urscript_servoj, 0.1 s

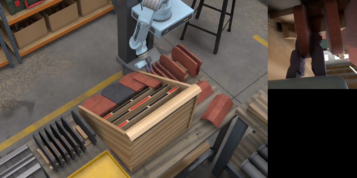R joints 52 53 -15 130 -46 -66 24, 359 -336 45, 71 -1 -70, 2 100 0, 10. Torso joints 502. Base. Camera 1320 -1320 1723, -44 39 -81, 64 77 2
servoj([0.9021, 0.9189, -0.2591, 2.2676, -0.7968, -1.1530, 0.4119])
rq_move(218)
set_torso([0.502])
set_base([0.000, 0.000, 0.0000])

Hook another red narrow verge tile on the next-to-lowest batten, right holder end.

servoj([0.9003, 0.8934, -0.2627, 2.2763, -0.8156, -1.1429, 0.4256])
rq_move(255)
set_base([0.000, 0.000, 0.0004])
